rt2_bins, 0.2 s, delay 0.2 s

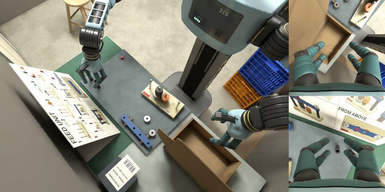R 568 -227 103, 34 13 -93, 35 -94 0, 34, tips 19 -25 131, 19 25 131, -19 26 131, -19 -26 131. L 395 290 247, 14 -20 -97, -81 -58 0, 58, tips 19 37 131, 19 -37 131, -19 -38 131, -19 38 131. Base. Camera 673 217 847, -28 -28 -92, -73 69 1

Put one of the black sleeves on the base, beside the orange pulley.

0 128 127 123 128 128 128 249 128 138 124 128 111 122 128 113 122 128 143 122 128 128 128 128 128 128 121 128 128 128 128 128 128 128 128 128 128 128 128 128 128 128
